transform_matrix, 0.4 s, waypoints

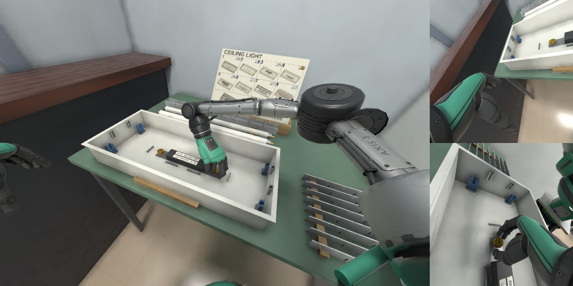R 469 -159 26, 0 0 -100, -94 -35 0, 32, tips 15 24 124, 24 70 125, 6 70 125, -10 40 66, -22 39 60. L 461 285 141, 0 0 -100, -100 0 0, 96, tips 15 12 123, 21 -106 124, 4 -106 125, -13 -107 122, -28 -104 102. Base. Head -19 31. Camera 163 -29 436, 71 -28 -65, -32 -95 6
right matrix: 0.346 -0.938 0.000 0.469 -0.938 -0.346 0.003 -0.159 -0.003 -0.002 -1.000 0.026; gripper: 0.032; thumb: 0.015 0.024 0.124; index: 0.024 0.070 0.125; middle: 0.006 0.070 0.125; ring: -0.010 0.040 0.066; little: -0.022 0.039 0.060
left matrix: 0.001 -1.000 -0.001 0.461 -1.000 -0.001 0.001 0.285 -0.001 0.001 -1.000 0.141; gripper: 0.096; thumb: 0.015 0.012 0.123; index: 0.021 -0.106 0.124; middle: 0.004 -0.106 0.125; ring: -0.013 -0.107 0.122; little: -0.028 -0.104 0.102
base: 0.000 0.000 0.000
head: -0.332 0.542

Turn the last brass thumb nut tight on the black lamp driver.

right matrix: 0.343 -0.939 0.000 0.471 -0.939 -0.343 -0.002 -0.159 0.002 0.001 -1.000 0.024; gripper: 0.023; thumb: 0.015 0.028 0.124; index: 0.024 0.065 0.125; middle: 0.006 0.065 0.125; little: -0.021 0.039 0.059
left matrix: 0.001 -1.000 -0.001 0.461 -1.000 -0.001 0.000 0.285 0.000 0.001 -1.000 0.141
